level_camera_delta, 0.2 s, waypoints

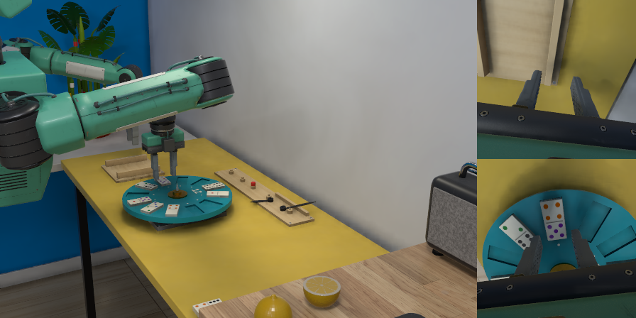R -210 622 1641, 0 100 1, 87 -1 50, 42. L -348 617 1942, 0 100 0, -46 0 89, 42. Base. Camera 1461, 0 33 94, 100 0 0

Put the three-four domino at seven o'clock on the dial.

R526494454499494500500 L501499499 B500500500
